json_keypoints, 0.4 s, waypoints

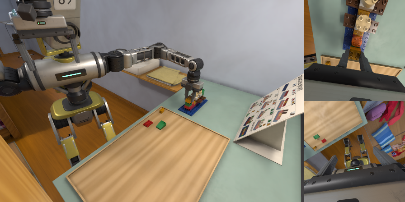R 271 -44 409, 0 0 -100, 0 -100 0, 110. L 309 550 88, 0 0 -100, 97 25 0, 30. Base. Camera 793 -50 563, -69 47 -56, 56 83 1
{"right": {"points": [270.6, -44.4, 528.9, 270.6, 20.6, 408.9, 270.7, -109.4, 408.9]}, "left": {"points": [309.7, 550.7, 207.9, 333.8, 556.7, 87.8, 285.0, 544.0, 87.9]}, "base": [0.0, 0.0, 0.000]}

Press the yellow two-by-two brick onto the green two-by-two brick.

{"right": {"points": [270.9, -44.5, 528.7, 270.9, 20.5, 408.7, 271.0, -109.5, 408.7]}, "left": {"points": [309.8, 550.6, 196.3, 319.9, 553.0, 76.2, 299.2, 547.7, 76.3]}, "base": [-0.2, -0.1, 0.000]}
